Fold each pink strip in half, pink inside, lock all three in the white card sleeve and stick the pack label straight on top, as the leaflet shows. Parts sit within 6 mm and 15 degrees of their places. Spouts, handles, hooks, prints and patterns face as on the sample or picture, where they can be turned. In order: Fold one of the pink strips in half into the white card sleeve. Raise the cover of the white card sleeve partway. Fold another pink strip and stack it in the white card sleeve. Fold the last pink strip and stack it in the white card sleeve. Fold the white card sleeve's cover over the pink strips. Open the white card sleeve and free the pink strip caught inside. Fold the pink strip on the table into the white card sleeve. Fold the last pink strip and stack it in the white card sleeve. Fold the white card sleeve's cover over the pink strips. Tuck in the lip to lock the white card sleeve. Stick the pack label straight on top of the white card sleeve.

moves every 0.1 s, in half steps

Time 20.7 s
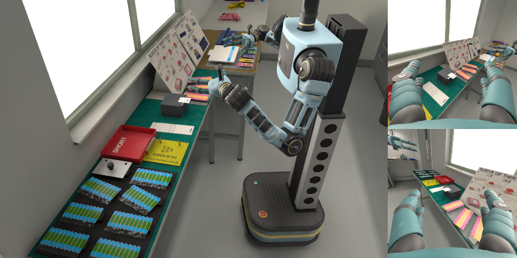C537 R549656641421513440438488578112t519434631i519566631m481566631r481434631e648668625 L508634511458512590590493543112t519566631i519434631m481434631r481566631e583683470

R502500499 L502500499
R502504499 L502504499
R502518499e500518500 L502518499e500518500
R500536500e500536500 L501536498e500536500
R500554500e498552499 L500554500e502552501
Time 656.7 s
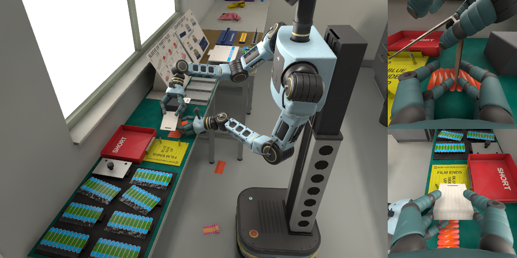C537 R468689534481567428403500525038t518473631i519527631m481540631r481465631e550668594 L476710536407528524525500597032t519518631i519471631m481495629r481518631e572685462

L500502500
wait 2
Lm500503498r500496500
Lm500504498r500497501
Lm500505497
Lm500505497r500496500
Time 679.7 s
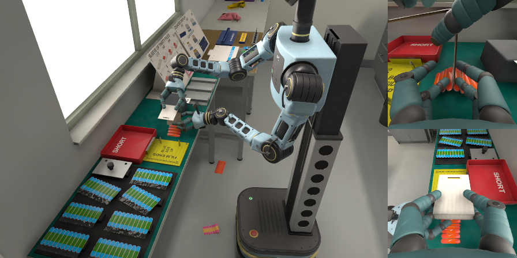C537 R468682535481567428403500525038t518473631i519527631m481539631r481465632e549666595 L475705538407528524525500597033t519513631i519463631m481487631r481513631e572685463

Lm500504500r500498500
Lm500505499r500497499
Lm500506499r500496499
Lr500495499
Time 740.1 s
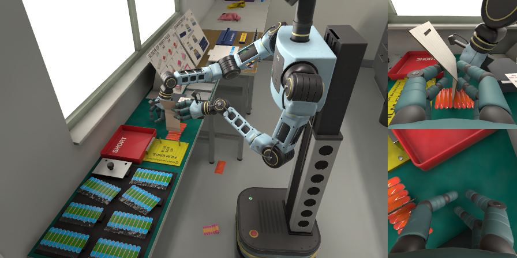C537 R450712552471595486429489570012t518502626i519530631m481511631r481427628e538658584 L474685533408526530532500595014t519515631i519486630m481485631r481516631e571686457

Li500499503r500498501
Lt500497500i500505502m500503501r500493501
Li500508501r500491500
Li500510499r500489499
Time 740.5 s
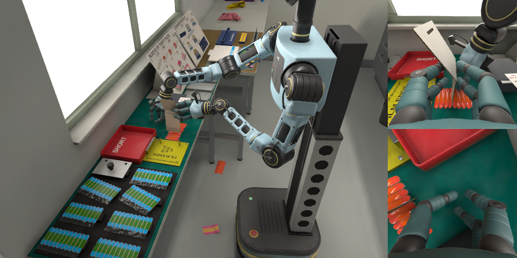C537 R450712552471595486429489570012t518502626i519530631m481511631r481427628e538658584 L474685533408526530531500595010t519513631i519487633m481487631r481512632e571686457

Li500509498m500501500r500491497
Li500505497r500495497
Li500498498r500502498
Li500492499r500508499
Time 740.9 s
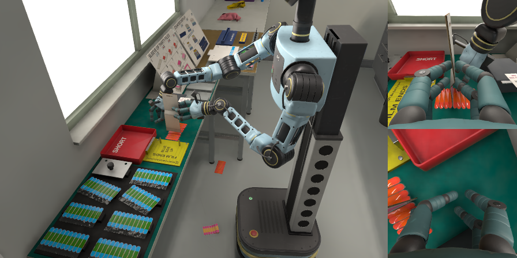C537 R449712552471595486429489570012t518502626i519530631m481511631r481426628e538658584 L474685533408526530531500595003t519512631i519493631m481488631r481507630e571686457

Li500492499r500508499
Li500492500r500509499
Li500498500r500505500
Li500501501r500500501
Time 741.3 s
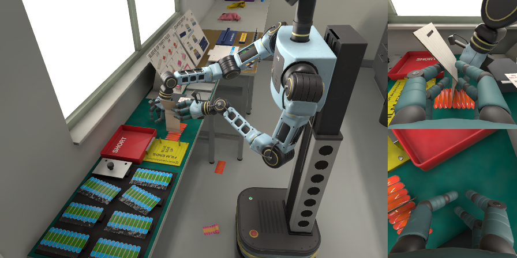C537 R450712552471595486429489570012t518502626i519530631m481511631r481426628e538658584 L474685533408526530531500595011t519512631i519485630m481488631r481516630e571686457

Lr500496501
hold
Li500503500r500493501
Li500504500r500492501
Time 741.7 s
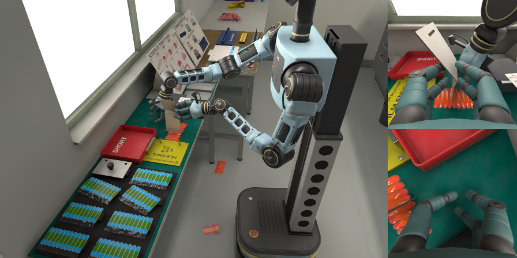C537 R450712552471595486429489570012t518502626i519530631m481511631r481426628e538658584 L474685533408526530531500595010t519512631i519486631m481488631r481514631e571686457

Li500505500r500492501
Li500505500
L500494500i500504499r500498499
L500488500i500502499r500503498
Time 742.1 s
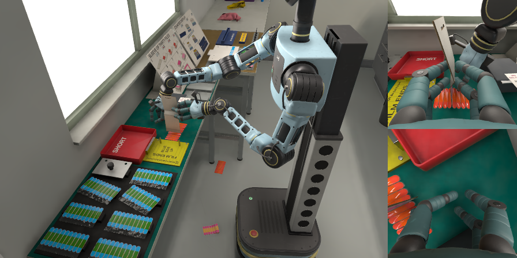C537 R450712552471595486429489570012t518502626i519530631m481511631r481426628e538658584 L474685533408526530531500595007t519512631i519490632m481488631r481508632e571686457

L499480502i500499498r500508499
L499478502i500496498r500508499
L499476502i500494498r500508498
L499476502i500493499
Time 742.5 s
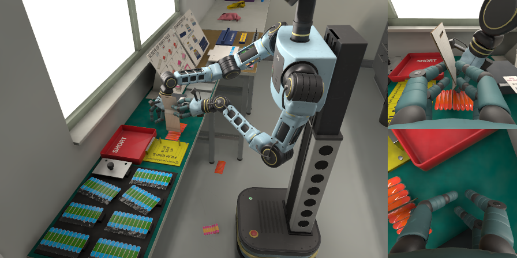C537 R450712552471595486429489570012t518502626i519530631m481511631r481426628e538658584 L474682533408526530532500595009t519512631i519487630m481488631r481516631e570685458

L498476501i500495501r500501499e484498499
L498476501i500500502r500497501
L498476501i500503502r500495501
L500476500i500504501r500495501
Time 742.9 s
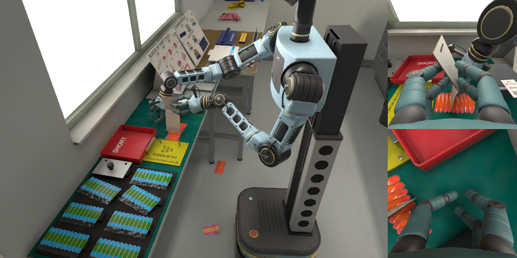C537 R450712552471595486429489570012t518502626i519530631m481511631r481426628e538658584 L473679534408526530532500595013t519512631i519483631m481488631r481517630e568685458

L499476502i500505500
L499476502i500506500r500497500
L500480500i500507499r500496500
L500486500i500506499r500495500
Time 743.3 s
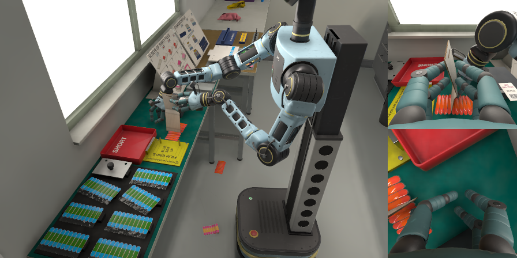C537 R450712552471595486429489570012t518502626i519530631m481511631r481426628e538658584 L473674534408526530531500595007t519512631i519489631m481488631r481513631e567685459

Li500504499r500495500
Li500500499
Li500495499r500498499
Li500492499r500501499
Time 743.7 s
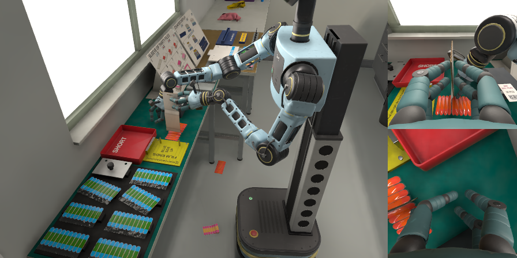C537 R450712552471595486429489570012t518502626i519530631m481511631r481426627e538658584 L473674534408526530531500595005t519512631i519491631m481488631r481510632e566685460

Li500492500r500504498
Li500498501r500504499
Li500502501r500502500
hold
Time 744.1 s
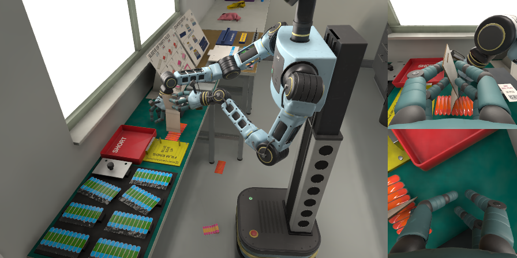C537 R450712552471595486429489570012t518502626i519530631m481511631r481426628e538658584 L473674534408526530531500595011t519512631i519485631m481488631r481513630e566685460

hold
Li500502500r500499501
Li500503500r500498501
Li500504499r500497501
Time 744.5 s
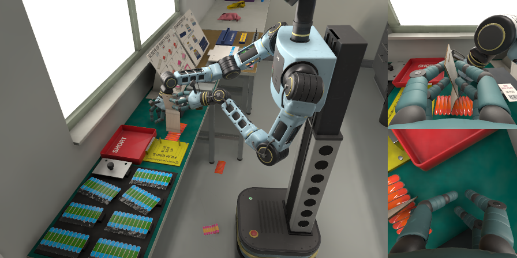C537 R450712552471595486429489570012t518502626i519530631m481511631r481426628e538658584 L473674534408526530531500595009t519512631i519487631m481488631r481513631e567685460

Lr500497501
Lt500495500i500506500m500506500r500499499
Li500501500
Li500499500r500500499
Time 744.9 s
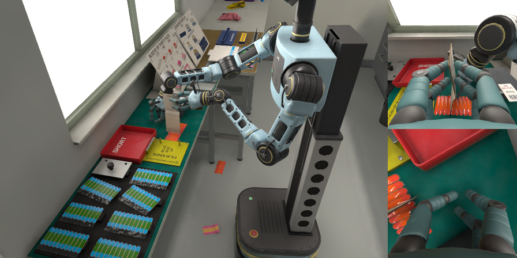C537 R450712552471595486429489570012t518502626i519530631m481511631r481426627e538658584 L473674534408526530531500595002t519509631i519491631m481491631r481512632e566685460

Lt500495500m500505500
Lt500492496i500515493m500513493r500485493
L502498499t500482489i500532481m500528481r500468481
Lt500474480i500543465m500538465r500458466
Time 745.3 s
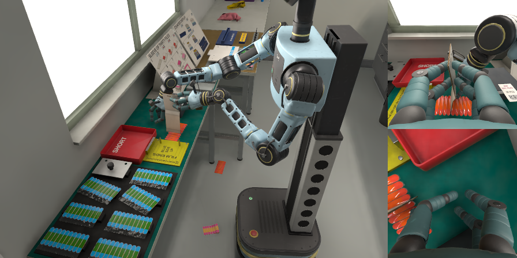C537 R450712552471595486429489570012t518502626i519530631m481511631r481426627e538658584 L472674534408526530531500595000t519505630i519492630m481496630r481509630e566685460

Lr500459466
L502498499r500460467
hold
Lt499475482
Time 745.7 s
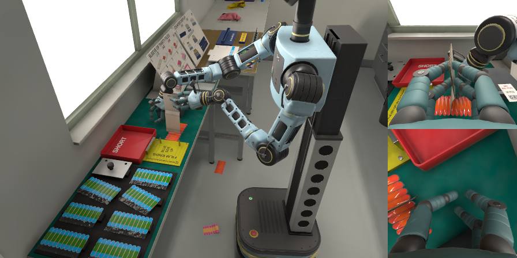C537 R449712552471595486429489570012t518502626i519530631m481511631r481426627e538658584 L472673534408526530531500595000t519504629i519493630m481497630r481508630e566685460

hold
hold
R502504501 L505498497
L507498496501500502500
R501506498 L509498497
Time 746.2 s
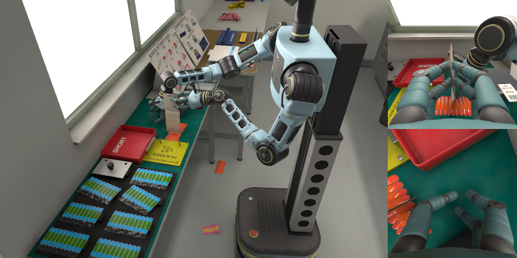C537 R449712552471595486429489570012t518502626i519530631m481511631r481425627e538658584 L473673534408525530531500595000t519504629i519493630m481497630r481508630e567685459

L511498497501500504500
R501506498 L509498497501500504500
R501508498 L509498497503500505500
R501508498 L510498495503500505500
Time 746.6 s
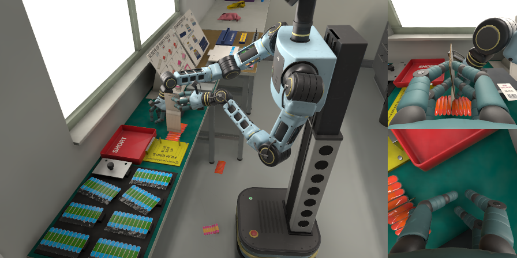C537 R449712552471595486429489569012t518502626i519530631m481511631r481424626e538658583 L474673534408523531531500595000t519504629i519493630m481497630r481508630e568685459

R501510498 L510498495
hold
hold
hold
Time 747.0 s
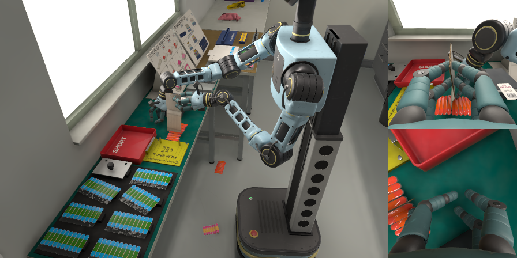C537 R449713552472595485429490569012t518502626i519530631m481511631r481423626e538658583 L475673533407521531531500595000t519504629i519493630m481497630r481508630e570685458

hold
hold
hold
hold
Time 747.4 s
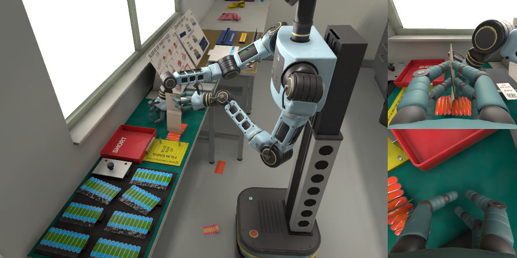C537 R449713551472595485429490569012t518502626i519530631m481511631r481423626e538658583 L475673533407521531531500595000t519504629i519493630m481497630r481508630e570685458

hold
hold
hold
hold
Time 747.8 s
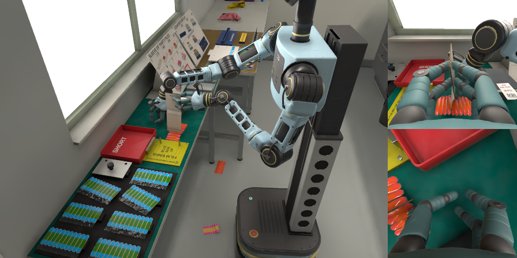C537 R449713551472595485429490569012t518502626i519530631m481511631r481423626e538658583 L475673533407521531531500595000t519504629i519493630m481497630r481508630e570685458

hold
hold
hold
hold
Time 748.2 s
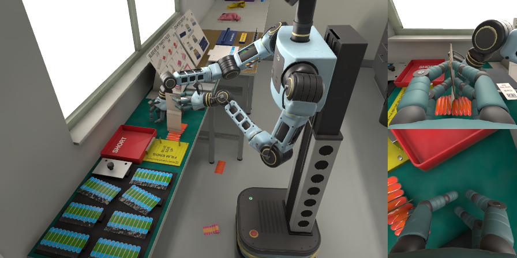C537 R449713551472595485429490569012t518502626i519530631m481511631r481423626e538658583 L475673533407521531531500595000t519504629i519493630m481497630r481508630e570685458

hold
L502498499501502502500
R501508496 L505498497
R501510496 L507500498501500504500
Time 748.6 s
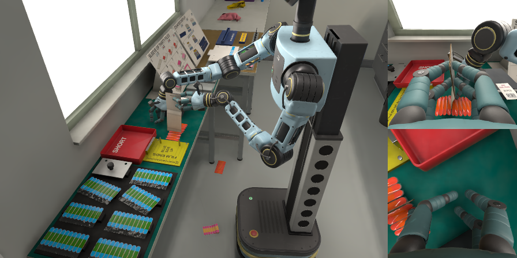C537 R449713551472595485429490569012t518502626i519530631m481511631r481423626e538658583 L475673533407520531532499595000t519504629i519493630m481497630r481508630e570686458

L507500496
R501512498 L507500496501500504500
L507500496
R501512496 L507500496501500504500t500476483i500540465
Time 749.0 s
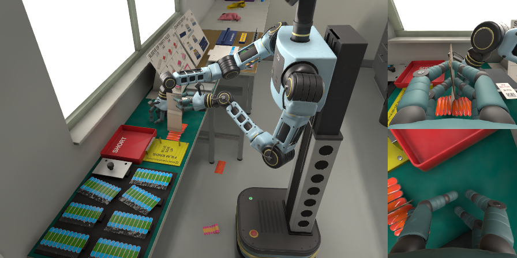C537 R449713551472595485429490569012t518502626i519530631m481511631r481422625e537657583 L476673533407518531532500595000t519504629i519493630m481497630r481508630e571686457

R501512496 L507500498501500504500
R501514496 L507500498
L506500495501500502500
L506498495501500502500
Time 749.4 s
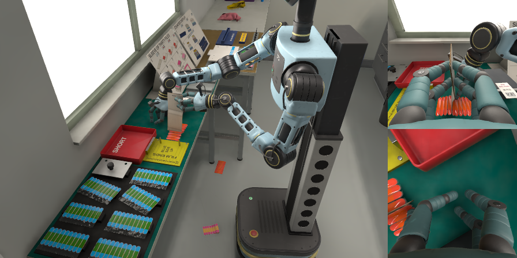C537 R449713551473595484429491569012t518502626i519530631m481511631r481422625e537657582 L477673532406517531532500595000t519505629i519493630m481497630r481508630e572686457

L503498497
hold
hold
hold
